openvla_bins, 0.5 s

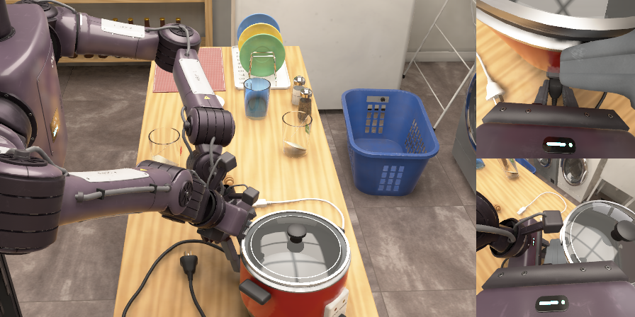R 15 124 1135, 51 30 80, 76 28 -59, 0. L 10 204 1216, 33 91 26, -68 42 -60, 25. Camera 1771, 1 -81 -58

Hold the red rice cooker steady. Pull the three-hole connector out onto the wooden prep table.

132 131 126 129 127 128 0 123 128 134 128 128 128 0
